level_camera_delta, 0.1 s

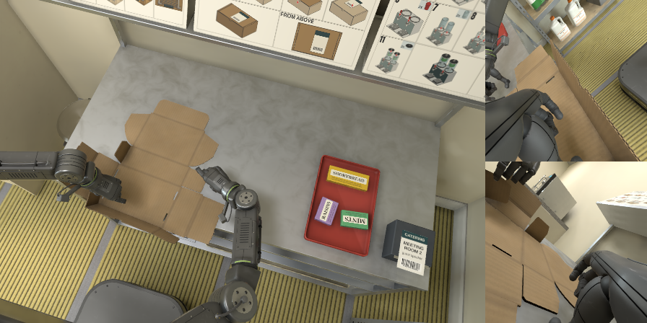R -100 1086 395, -40 84 37, -61 -55 57, 35, tips 13 7 94, 12 72 94, 5 37 62, -8 34 55, -18 33 50. L -384 1030 313, -30 95 8, -91 -31 26, 35, tips 12 -7 93, 12 -72 95, 6 -37 63, -8 -34 56, -18 -33 50. Base. Camera 1829, 2 92 39, 100 -2 0

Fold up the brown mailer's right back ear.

R500501499500500500501t500500500i500500500m500500500r500500500l500500500 L499559494500500499499t500500500m500500500l500500500 B500500500
